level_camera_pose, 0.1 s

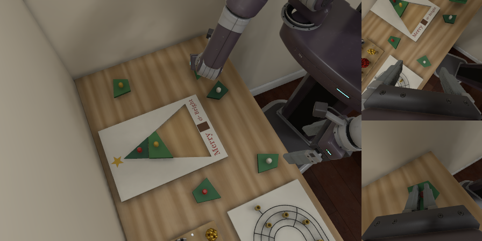R 73 825 627, -2 73 68, 100 0 4, 14. L 297 672 248, -39 90 18, 64 13 76, 94. Camera 892, 0 91 42, 100 0 0
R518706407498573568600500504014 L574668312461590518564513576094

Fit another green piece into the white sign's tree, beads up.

R515704400480576562595498533000
